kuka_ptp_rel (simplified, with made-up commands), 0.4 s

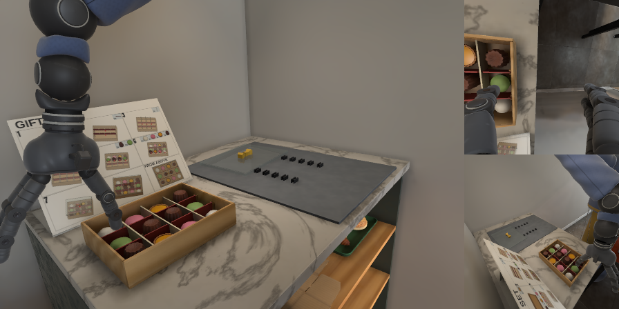R joints 1 111 -23 124 -48 6 89, 518 -599 963, 18 11 -98, 82 54 21, 152, tips 0 -91 177, 15 91 178, -15 90 179. Torso joints 727. Base. Camera 308 -107 1225, -18 -94 -30, -98 21 -6

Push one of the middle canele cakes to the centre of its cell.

PTP_REL {A1 2.11, A2 0.96, A3 -3.10, A4 0.49, A5 1.20, A6 0.25, A7 -0.60}
